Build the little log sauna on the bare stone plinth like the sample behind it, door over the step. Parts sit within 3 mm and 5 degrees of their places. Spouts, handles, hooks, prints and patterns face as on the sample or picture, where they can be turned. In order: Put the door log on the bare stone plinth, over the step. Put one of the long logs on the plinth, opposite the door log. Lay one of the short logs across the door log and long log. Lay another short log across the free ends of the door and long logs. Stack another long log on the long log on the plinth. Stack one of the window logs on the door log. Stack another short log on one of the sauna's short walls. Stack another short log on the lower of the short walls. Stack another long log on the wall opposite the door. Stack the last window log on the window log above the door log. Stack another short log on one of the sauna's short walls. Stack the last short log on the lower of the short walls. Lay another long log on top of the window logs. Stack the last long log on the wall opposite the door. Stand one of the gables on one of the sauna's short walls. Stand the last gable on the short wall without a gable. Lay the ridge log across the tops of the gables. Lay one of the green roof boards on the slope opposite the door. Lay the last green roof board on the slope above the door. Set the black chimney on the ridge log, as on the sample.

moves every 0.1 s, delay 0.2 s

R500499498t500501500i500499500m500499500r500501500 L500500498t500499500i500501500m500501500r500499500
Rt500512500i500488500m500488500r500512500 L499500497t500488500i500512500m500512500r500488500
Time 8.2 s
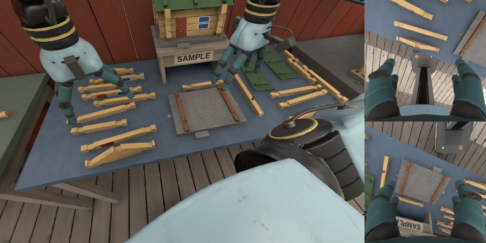C555 R540563335500600500418500442112t519434631i519566631m481566631r481434631e603520294 L454561307499600500582501558112t519566631i519434631m481434631r481566631e410519246

L497501496500499500500
Rt500511500i500489500m500489500r500511500 L490505489500495500500t500489500i500511500m500511500r500489500
Rt500510499i500490499m500490499r500510499 L481510481500490500500t500489500i500511500m500511500r500489500
Rt500511500i500490500m500490500r500510500 L468517469500484500500t500489500i500511500m500511500r500489500
Rt500511500i500489500m500489500r500511500 L456524459500479500500t500489500i500511500m500511500r500489500
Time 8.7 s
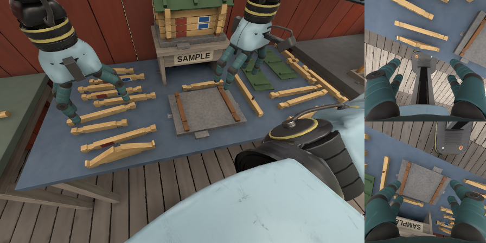C555 R540562335500600500418500442093t519446631i519555632m481555632r481445632e603520294 L453561306499600500581501559093t519554631i519445631m481445631r481555631e409519245

Rt500512500i500489500m500489500r500511500 L448529451500475500500t500489500i500511500m500511500r500489500
Rt500512500i500489500m500489500r500511500 L444531446500473500500t500489500i500511500m500511500r500489500
Rt500512500i500489500m500489500r500511500 L443532444500472500500t500489500i500511500m500511500r500489500e463519432
Rt500512500i500489500m500489500r500511500 L442533443499471500500t500488500i500511500m500511500r500489500e470522430
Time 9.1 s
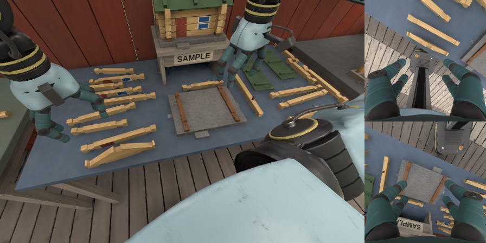C555 R540562335500600500418500442068t519459631i519543631m481543631r481457631e603520294 L441568296499600500568500574069t519541631i519457631m481457631r481543631e397522233

Rt500511500i500488500m500488500r500512500 L442533443499471500500t500495500i500511500m500511500r500489500e477524427
R500500499t500505500i500489500m500489500r500511500 L442533443499471500500t500495500i500505500m500505500r500495500
Rt500504500i500494500m500494500r500506500 L442533444499471500500i500505499m500505499r500495499
Ri500498499m500498499r500502499 L442533444499471500500t500491498i500510497m500510497r500490497
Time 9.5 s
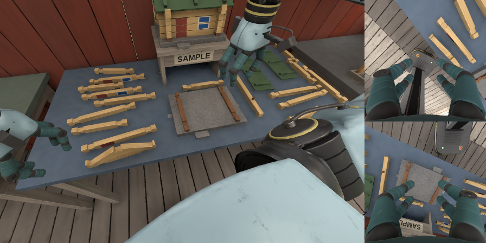C555 R540562335500600500418500442041t519474631i519531632m481531632r481469632e604520295 L423579278500600501541500591043t519528632i519469632m481469632r481531632e387529211

Rt500507498i500491497m500491497r500509497 L441533444499471500500t500498499i500503499m500503499r500497499
Rt500501500i500498500m500498500r500502500 L441533443499471501500r500499500
Rt500499500 L441533443499471501500t500503501
L441533443499471501500i500498501m500498501
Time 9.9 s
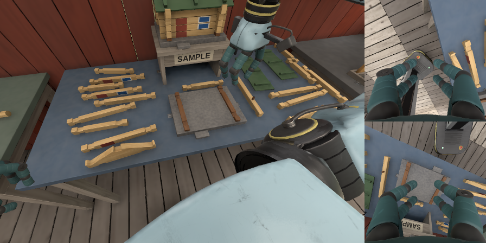C555 R540562336500600500418500442030t519478631i519524631m481524631r481476631e604520295 L405589261501600501511499599030t519522630i519477630m481477630r481523630e385540187

L441533443499471501500
L441533443499471501500
L444532446499473501500e525518465
L449529450499475501500e521515473
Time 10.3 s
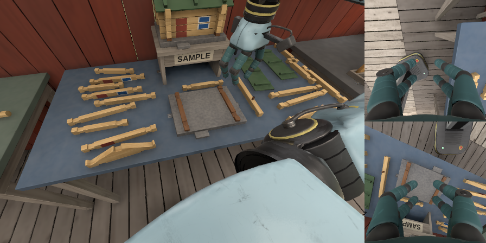C555 R540562336500600500418500442029t519478631i519523631m481523631r481477631e604520295 L386600244501600501479499598035t519526631i519474631m481474631r481525631e392550167

L459527459499479501500e515512483
L470526470499485501500
L481523481499491501500
L490519490
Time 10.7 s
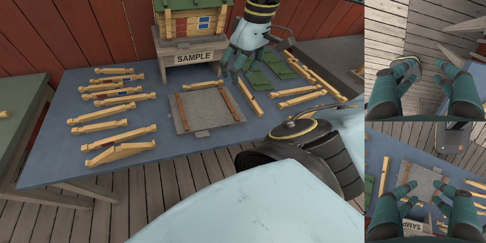C555 R540562336500600500418500442030t519477631i519523631m481523631r481477631e604520295 L370609228501600501453500588036t519526631i519474631m481474631r481525631e399556157

L496513496
L499507499500499501500
hold
L501500499
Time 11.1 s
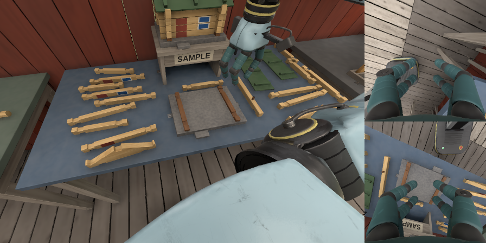C555 R540562336500600500418500442030t519477631i519523631m481523631r481477631e604520295 L365616223501600500446501584036t519526631i519474631m481474631r481525631e400556156

hold
hold
hold
hold
R501499499
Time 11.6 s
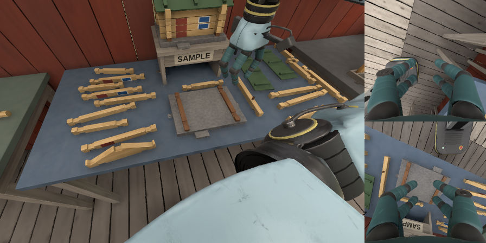C555 R540562336500600500418500442030t519477631i519523631m481523631r481477631e604520295 L365617223500600500445500584036t519526631i519474631m481474631r481525631e400556156

R502499498 L501499499
hold
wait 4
B502494498
B505484494
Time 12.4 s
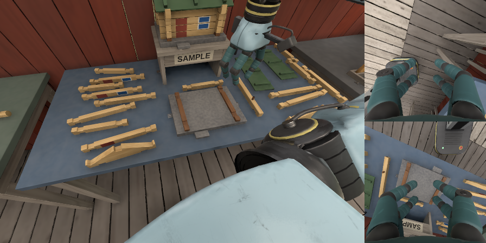C555 R540562335500600500418500442030t519477631i519523631m481523631r481477631e604520295 L365617223500600500445500584036t519526631i519474631m481474631r481525631e400556156

B509473490
B511463486
B514453483
B517445480
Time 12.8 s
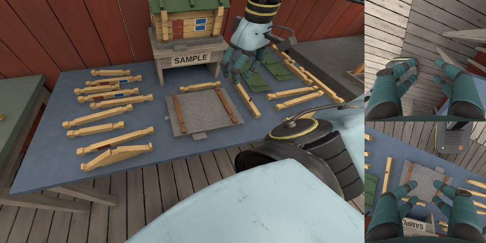C554 R541562336500600500418501442030t519477631i519523631m481523631r481477631e605520296 L365617224500600500445500584036t519526631i519474631m481474631r481525631e402557157

B519440477
B519437476
B519434475
B519433475
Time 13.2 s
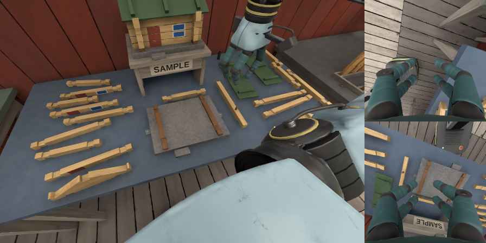C555 R540562335500600500418500442030t519477631i519523631m481523631r481477631e604520295 L365617223500600500445500584036t519526631i519474631m481474631r481525631e401557155

B519434475
B519437477
B518442479
R499499498 B515450481
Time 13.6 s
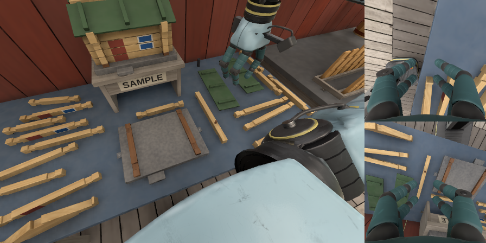C555 R540562335500600500418500442030t519477631i519523631m481523631r481477631e604520294 L365617223500600500445500584036t519526631i519474631m481474631r481525631e400556155

B513458484
B510467487
B507477491
B504488496
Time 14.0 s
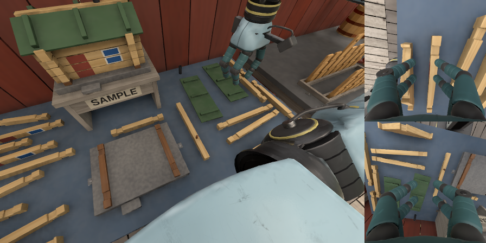C555 R540563335500600499418500442030t519477631i519523631m481523631r481477631e603520294 L364616223500600500445500584036t519526631i519474631m481474631r481525631e400556154

hold
hold
hold
hold
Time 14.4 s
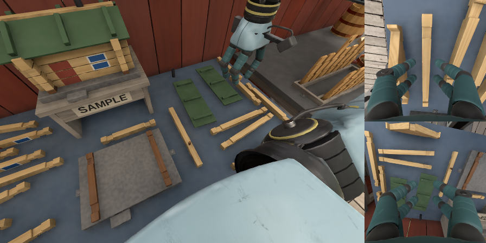C555 R540562335500600500418500442030t519477631i519523631m481523631r481477631e603520294 L364617223500600500445500584036t519526631i519474631m481474631r481525631e400556155

hold
hold
hold
hold
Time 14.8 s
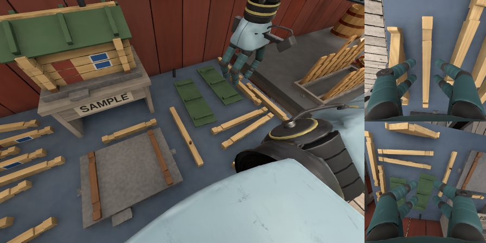C555 R540562336500600500418500442030t519477631i519523631m481523631r481477631e604520295 L365617223500600500445500584036t519526631i519474631m481474631r481525631e400556156

hold
hold
hold
L500504500
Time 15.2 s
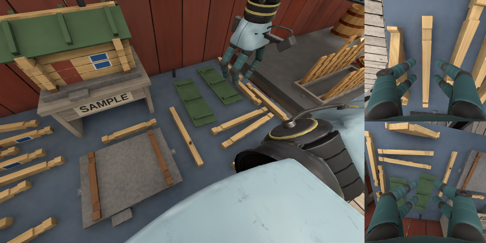C555 R540562335500600500418500442030t519477631i519523631m481523631r481477631e604520295 L365617223500600500445500584036t519526631i519474631m481474631r481525631e400556156

L499508499
L498515499
L497519499
L498519500
L499516500
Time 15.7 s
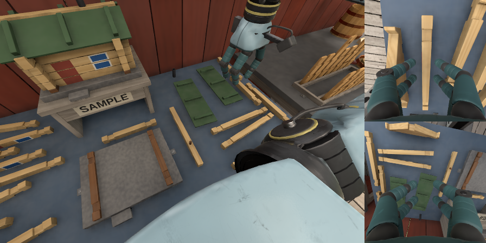C555 R540562335500600500418500442030t519477631i519523631m481523631r481477631e604520295 L364620223500600500445500584036t519526631i519474631m481474631r481525631e400556156

L500514500
L500514499
L501513499
L501509499
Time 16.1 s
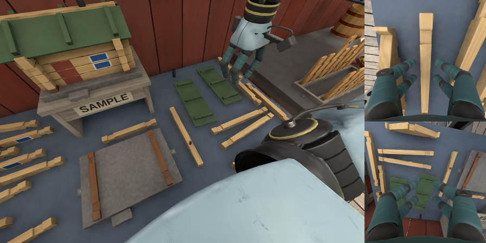C555 R540562335500600500418500442030t519477631i519523631m481523631r481477631e604520295 L363625223500600500445500584036t519526631i519474631m481474631r481525631e399556157

hold
hold
hold
L501501500t500493500i500506500m500506500r500495500
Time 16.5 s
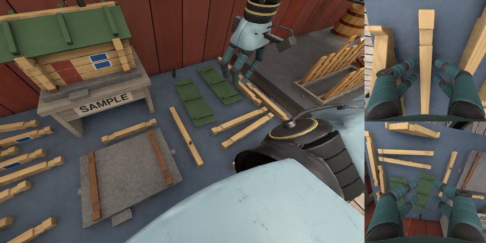C555 R540562335500600500418500442030t519477631i519523631m481523631r481477631e604520295 L363629223500600500445500584036t519526631i519474631m481474631r481525631e399556157

Lt500496499i500504499m500504499r500497499
Lt500487496i500520494m500520494r500481494
L500500499t500495500i500505500m500505500r500496501
Li500503501m500503501r500498501
Lt500494498i500510497m500510497r500490497
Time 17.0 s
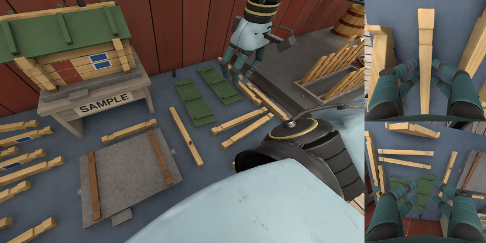C555 R540562335500600500418500442030t519477631i519523631m481523631r481477631e604520295 L364629223500600500445500584019t519518630i519483629m481483629r481517629e399556158

Lt500482492i500528486m500528486r500472486
Lt500473484i500540472m500540472r500460473
R503501500 L501495500m500539473
R507504501 L502488500
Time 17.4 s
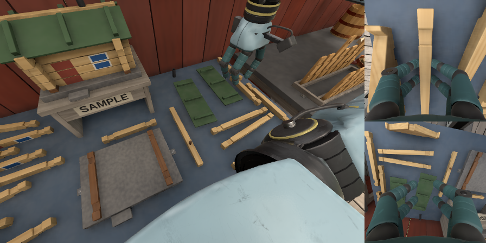C555 R540562335500600500418500442030t519477631i519523631m481523631r481477631e604520295 L363629223500600500445500584016t519516630i519484630m481484630r481516630e399556158

R518512505500501500500 L504476503t500476486
R529520509500502500500 L509467507500501500500i500538474
R544531514500503500500 L519467516
R556539518500503500500 L530474526500502500500
